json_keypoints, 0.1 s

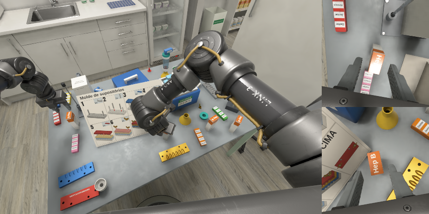R 479 -67 152, 40 -24 -88, -51 -86 0, 45. L 636 459 161, 11 1 -99, 19 -98 1, 47. Base. Head -6 52. Camera 125 -7 770, 61 -6 -79, -10 -99 0
{"right": {"points": [430.5, -38.3, 258.5, 495.2, -38.8, 152.4, 462.4, -94.8, 152.5]}, "left": {"points": [623.6, 456.9, 280.6, 642.7, 425.9, 161.5, 630.1, 491.5, 161.1]}, "base": [0.0, 0.0, 0.000], "head": [-0.104, 0.908]}

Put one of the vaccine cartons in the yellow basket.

{"right": {"points": [436.5, -41.5, 239.0, 500.5, -43.7, 132.9, 468.9, -96.8, 133.0]}, "left": {"points": [623.9, 456.7, 280.6, 642.9, 425.7, 161.4, 630.3, 491.3, 161.1]}, "head": [-0.101, 0.908]}
